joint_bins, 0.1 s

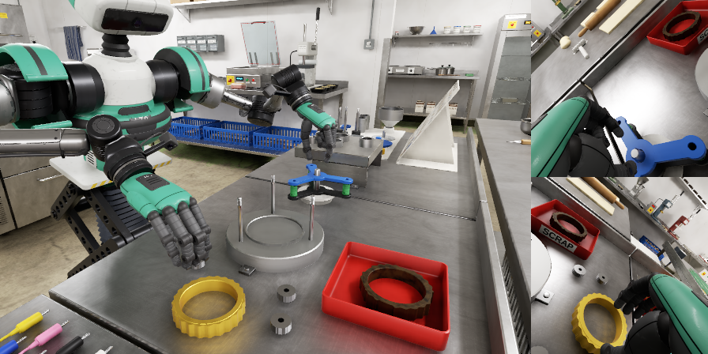R joints 88 71 -84 127 -147 61 -110, 548 -220 82, 27 0 -96, 96 0 27, 47, tips 15 15 124, 21 78 125, 4 78 125, -13 79 121, -27 81 110. L joints 50 57 -28 122 48 -84 40, 536 238 121, 6 -2 -100, -100 4 -6, 20, tips 15 -22 125, 15 -71 126, 7 -43 74, -10 -40 66, -21 -39 60. Torso joints 182. Base. Camera 905 -506 369, -55 76 -35, 81 58 0

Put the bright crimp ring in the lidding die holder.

127 128 128 128 126 127 129 101 128 130 128 128 126 128 128 126 128 128 126 128 128 126 128 128 128 128 128 128 128 128 53 128 128 128 128 128 128 128 128 128 128 128 128 128 128 128 128 128 128 128
